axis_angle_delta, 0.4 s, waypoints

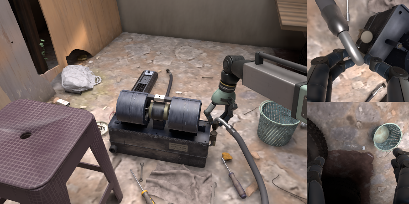R 655 107 410, 0 0 -100, 0 100 0, 126, tips 0 -75 146, 12 74 147, -12 74 147. L 524 530 153, -11 12 -99, -46 87 16, 16, tips 0 19 144, 12 -16 146, -12 -12 145. Camera -313 536 857, 77 23 -60, 27 -96 -1

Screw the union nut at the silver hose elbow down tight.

right position: 0.0 0.0 0.0
left position: -0.1 -0.1 0.0; rotation: 0.11 -0.06 0.99 13.5; gripper: 2.5; thumb: 0.0 0.5 0.0; index: 0.0 -0.4 -0.1; middle: 0.0 -0.6 0.0
